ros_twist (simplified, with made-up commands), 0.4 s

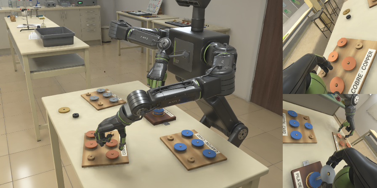R 302 116 123, 2 2 -100, 77 64 3, 41, tips 15 19 124, 23 75 125, 6 75 125, -10 41 60, -21 41 54. L 615 311 60, 2 -4 -100, -64 77 -4, 56, tips 15 -11 124, 23 -82 126, 7 -82 125, -10 -40 66, -21 -39 60. Base. Camera 907 1089 605, -43 -81 -39, -89 46 0

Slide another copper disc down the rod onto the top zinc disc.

right_twist: {linear: {x: 0.001, y: 0.000, z: -0.051}, angular: {x: 0.00, y: 0.00, z: 0.00}}
right_gripper: {position: 0.026}
right_thumb: {thumb_x: 0.000, thumb_y: 0.000, thumb_z: 0.000}
right_index: {index_x: 0.000, index_y: 0.000, index_z: 0.000}
right_middle: {middle_x: 0.000, middle_y: 0.000, middle_z: 0.000}
right_ring: {ring_x: 0.000, ring_y: 0.000, ring_z: 0.000}
right_little: {little_x: 0.000, little_y: 0.000, little_z: 0.000}
left_twist: {linear: {x: 0.003, y: 0.015, z: -0.036}, angular: {x: 0.00, y: 0.00, z: 0.00}}
left_gripper: {position: 0.056}
left_thumb: {thumb_x: 0.000, thumb_y: 0.000, thumb_z: 0.000}
left_index: {index_x: 0.000, index_y: 0.000, index_z: 0.000}
left_middle: {middle_x: 0.000, middle_y: 0.000, middle_z: 0.000}
left_ring: {ring_x: 0.000, ring_y: 0.000, ring_z: 0.000}
left_little: {little_x: 0.000, little_y: 0.000, little_z: 0.000}
cmd_vel: {linear: {x: 0.000, y: 0.000}, angular: {z: 0.000}}
